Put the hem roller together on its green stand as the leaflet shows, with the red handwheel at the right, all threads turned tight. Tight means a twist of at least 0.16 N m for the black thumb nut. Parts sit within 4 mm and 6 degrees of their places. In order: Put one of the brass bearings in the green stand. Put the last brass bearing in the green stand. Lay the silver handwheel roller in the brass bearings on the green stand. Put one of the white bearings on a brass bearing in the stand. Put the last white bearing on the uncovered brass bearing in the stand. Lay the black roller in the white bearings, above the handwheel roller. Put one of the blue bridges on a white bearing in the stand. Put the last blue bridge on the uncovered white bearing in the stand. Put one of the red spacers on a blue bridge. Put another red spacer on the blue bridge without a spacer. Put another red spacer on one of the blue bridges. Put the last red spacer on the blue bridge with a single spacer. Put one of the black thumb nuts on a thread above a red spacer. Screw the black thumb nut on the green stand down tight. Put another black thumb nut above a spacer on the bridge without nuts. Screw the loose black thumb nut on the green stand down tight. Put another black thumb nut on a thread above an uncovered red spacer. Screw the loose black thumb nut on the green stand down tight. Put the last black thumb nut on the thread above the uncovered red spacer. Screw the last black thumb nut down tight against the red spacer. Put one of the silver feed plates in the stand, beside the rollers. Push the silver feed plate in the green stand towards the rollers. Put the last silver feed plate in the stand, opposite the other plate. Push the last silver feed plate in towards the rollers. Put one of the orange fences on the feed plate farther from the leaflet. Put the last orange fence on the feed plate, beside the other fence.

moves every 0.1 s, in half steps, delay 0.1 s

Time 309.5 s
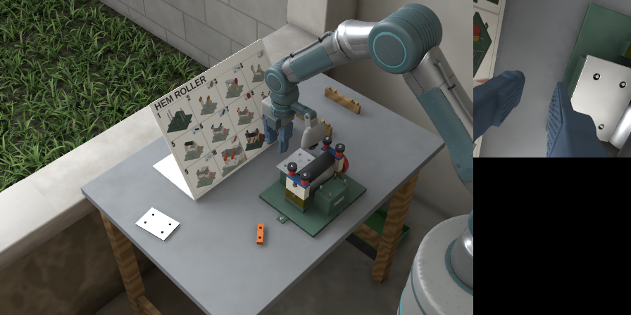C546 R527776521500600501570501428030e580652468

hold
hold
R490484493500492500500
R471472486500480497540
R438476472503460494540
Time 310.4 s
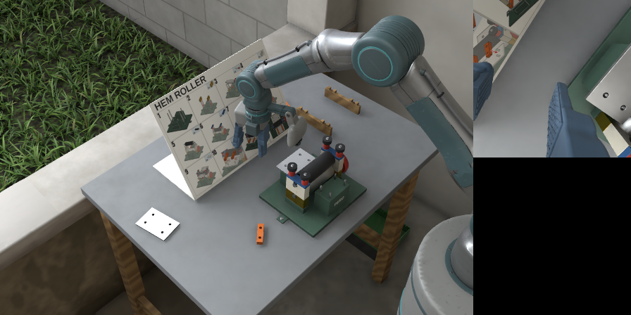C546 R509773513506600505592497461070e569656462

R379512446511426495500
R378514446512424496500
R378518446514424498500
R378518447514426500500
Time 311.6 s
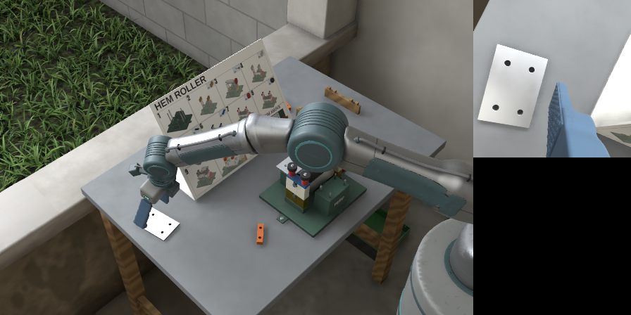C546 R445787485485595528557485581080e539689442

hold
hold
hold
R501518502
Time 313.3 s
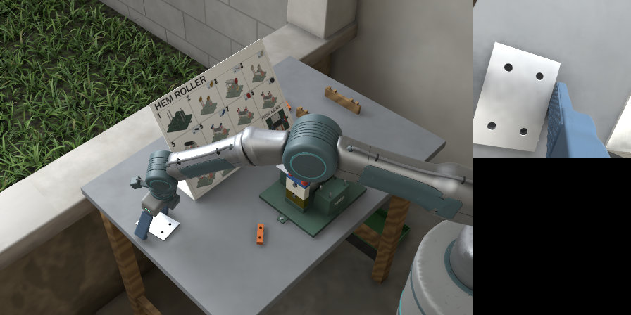C546 R443798484483595528556486581076e537697442

R507498503500500500460
R504500502500500500490
R504498502502500499490
R504498499502500499490
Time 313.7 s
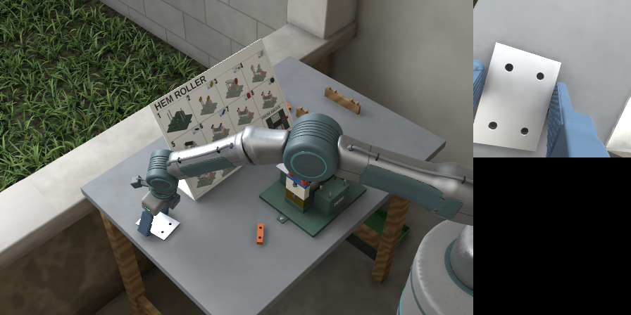C546 R443798484483595527556487582066e538697442

hold
hold
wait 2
R507470500502516499500
R513442501502534499500
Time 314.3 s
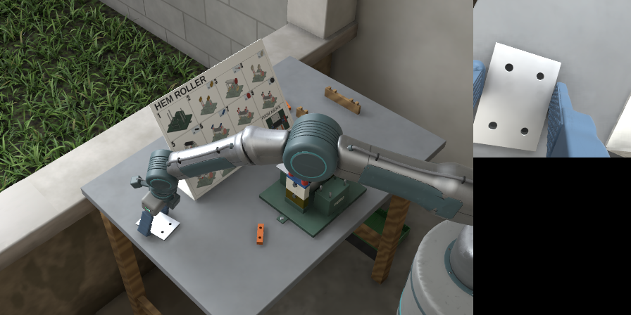C546 R444798484484595527557486581066e538697442

R526416501501558502500
R547410502500574500500
R560410504500584500500
R568414504500586500500
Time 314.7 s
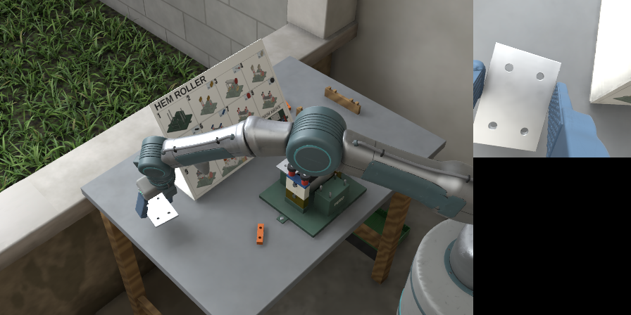C546 R450782485497595532586486549066e539690440

R574418503500586500500
R579422501499586498500
R581426502498588498500
R580428501498588498500
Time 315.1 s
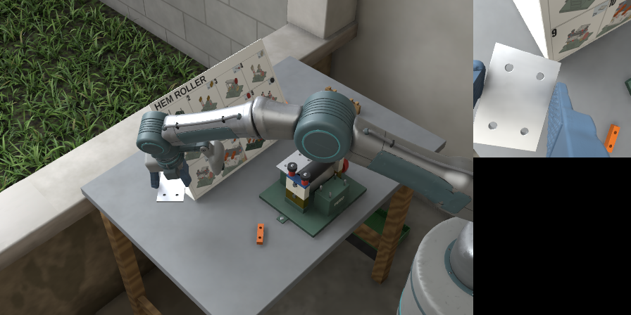C546 R465766486516595528599487489066e542681441

R584430502500586500500
R587432500500586500500
R587434498497588499500
R586438499497588500500
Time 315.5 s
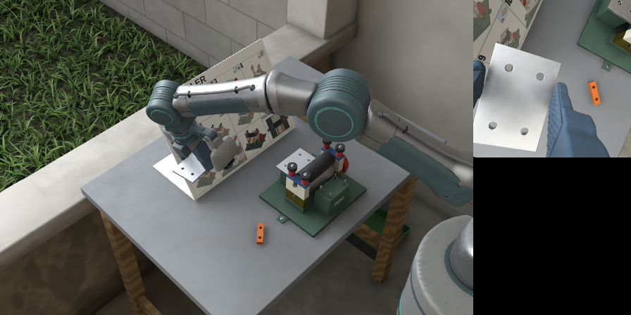C546 R481753486529595514574487434066e548671444

R586440501499586499500
R587442498500586500500
R588444499499586502500
R590446500497586501500
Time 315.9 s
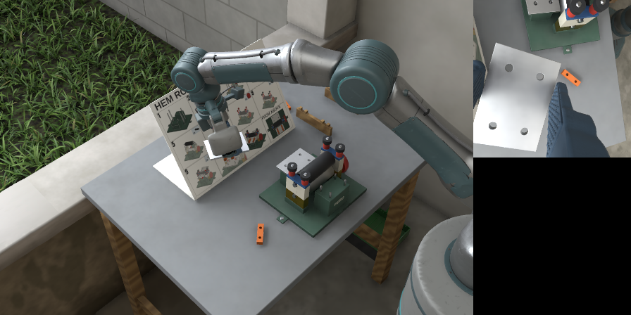C546 R498741486532595494521487403066e559659449

R591450502498586500500
R590454502498586500500
R591460502500586500500
R595466501500586500500
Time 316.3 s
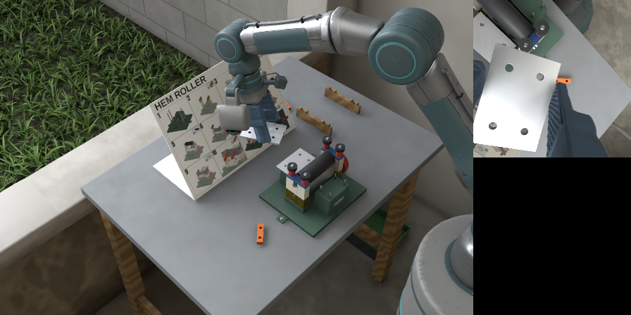C546 R516732486522595476461486409066e576644451

R596476503500586500500
R595488505500586500500
R592508504500584500500
R586528503501584498500
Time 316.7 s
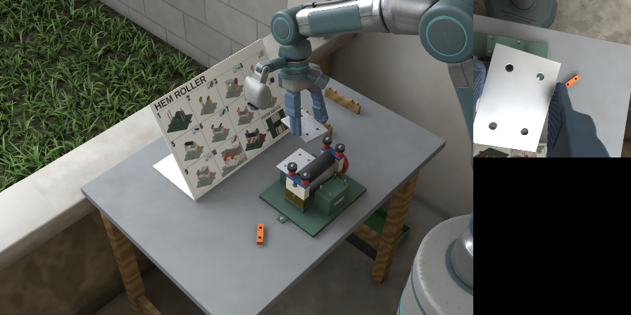C546 R536729487503595467415485450066e595632448

R574552504501584498500
R559568505503584499500
R544582505502584498500
R530586504502584498500
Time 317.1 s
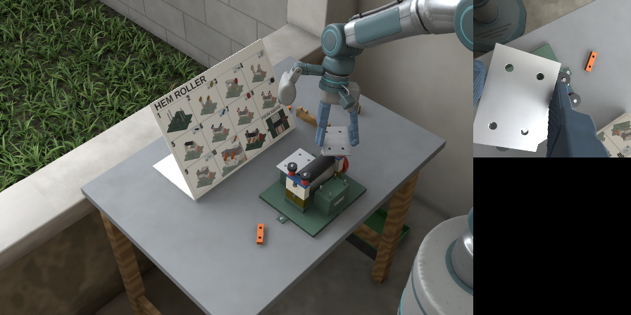C546 R550741488483594471401485509066e608627445

R519584503502578500500
R511576501502568499500
R504564500502558499500
R503550501502546499500
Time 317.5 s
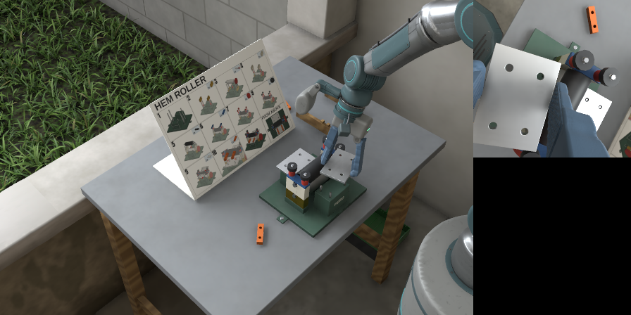C546 R553759489471594484420486559066e609627448

R503528500502526499500
hold
hold
hold
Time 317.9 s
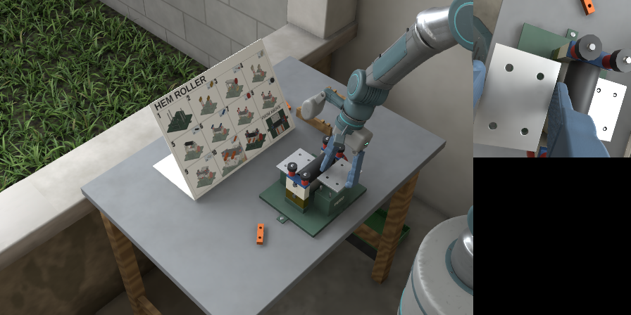C546 R553764489469595489431486571066e607628449

R500498500500500500500
hold
R500504497
R499516496
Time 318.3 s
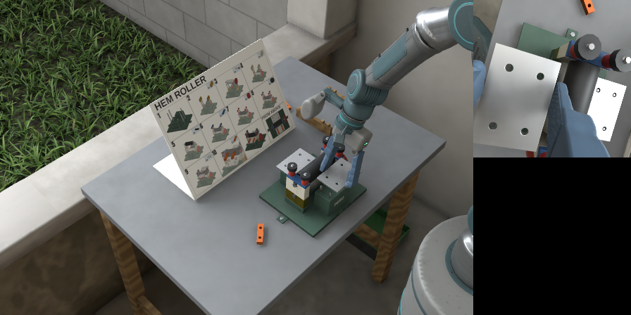C546 R553765490469595489431486571066e607628450

R497526497
R499532499
R501528499500502500500
R503520497
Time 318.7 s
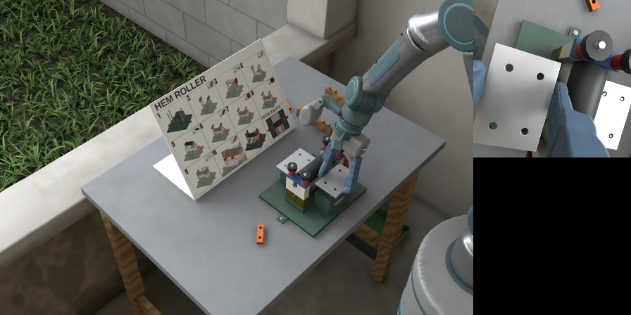C546 R553771489470595489431486571066e604630453

R503510497
R501506499
R501502499500500500510
R501500499500500500506
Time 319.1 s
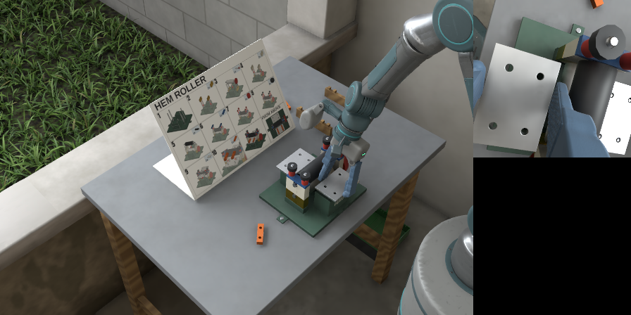C546 R553773489469595490432486572066e603632455

R501498499
hold
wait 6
R500498497
hold
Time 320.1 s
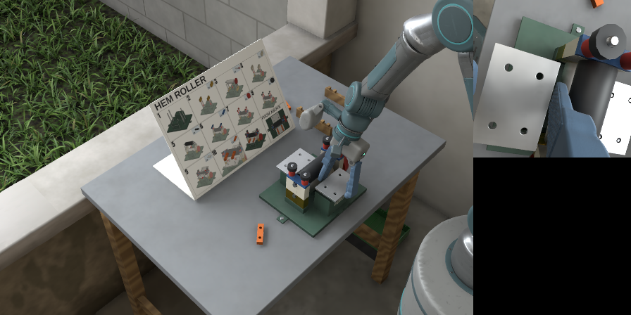C546 R553773489469595490432486572072e602632455

hold
hold
R501490499
R503482497
R511482491501500496500
